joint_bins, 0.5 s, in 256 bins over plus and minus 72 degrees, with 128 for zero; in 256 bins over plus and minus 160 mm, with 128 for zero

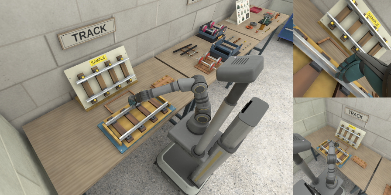R joints -31 14 14 102 -46 44 76, 455 282 66, 4 2 -100, 100 -5 3, 5, tips 12 29 104, 18 46 105, 4 47 105. Torso joints 419. Base. Camera -126 750 969, 46 -49 -74, -69 -72 4

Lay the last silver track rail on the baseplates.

128 128 128 128 128 128 128 34 126 114 132 129 138 132 128 133 130 128 128 128 128
